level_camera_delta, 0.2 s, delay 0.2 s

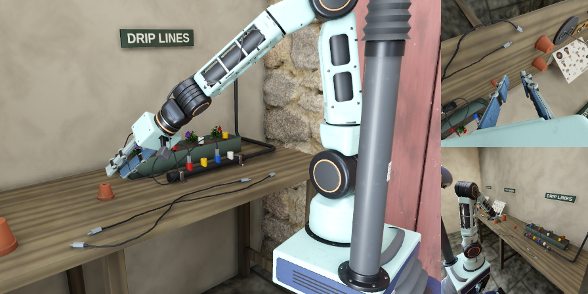R -263 298 880, -71 67 24, -60 -39 -70, 32. Base. Camera 471, -1 27 96, 100 2 0

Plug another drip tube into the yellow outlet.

R484546448526467493500 B500500500
